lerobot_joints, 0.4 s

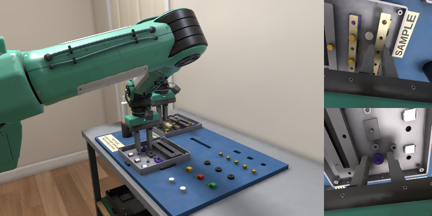R joints 103 8 -118 99 -81 62 -6, 513 36 34, 0 0 -100, -100 -3 0, 33. L joints 88 32 -96 84 89 -82 -36, 664 170 63, 0 0 -100, -100 -4 0, 13. Torso joints 576. Base. Camera 156 -785 438, 45 85 -28, 87 -48 -5
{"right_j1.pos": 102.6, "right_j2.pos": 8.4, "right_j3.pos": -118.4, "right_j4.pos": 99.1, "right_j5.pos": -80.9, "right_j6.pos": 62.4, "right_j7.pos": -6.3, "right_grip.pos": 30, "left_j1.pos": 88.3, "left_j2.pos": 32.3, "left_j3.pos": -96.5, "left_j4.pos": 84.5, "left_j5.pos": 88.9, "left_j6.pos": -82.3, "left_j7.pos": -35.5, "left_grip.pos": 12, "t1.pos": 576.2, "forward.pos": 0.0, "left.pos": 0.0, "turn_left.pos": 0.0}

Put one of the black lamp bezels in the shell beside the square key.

{"right_j1.pos": 106.2, "right_j2.pos": 14.8, "right_j3.pos": -117.7, "right_j4.pos": 101.0, "right_j5.pos": -78.0, "right_j6.pos": 64.9, "right_j7.pos": -6.6, "right_grip.pos": 30, "left_j1.pos": 89.4, "left_j2.pos": 31.8, "left_j3.pos": -97.1, "left_j4.pos": 86.8, "left_j5.pos": 89.5, "left_j6.pos": -82.3, "left_j7.pos": -32.8, "left_grip.pos": 0, "t1.pos": 576.4, "forward.pos": -0.1, "left.pos": 0.0, "turn_left.pos": 0.0}
